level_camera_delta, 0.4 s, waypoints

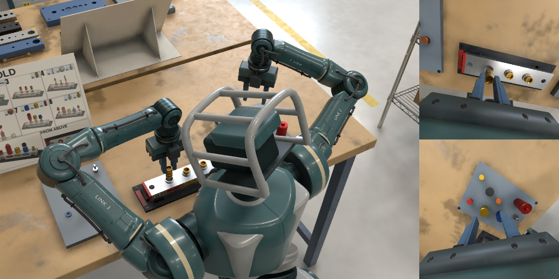R 174 993 1153, 0 100 0, 96 0 -28, 48. L -82 1039 900, 0 100 0, 88 0 48, 19. Base. Camera 1138, 2 72 70, 100 -3 0

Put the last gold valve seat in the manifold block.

R500500500 L501505501500500500481 B500500500
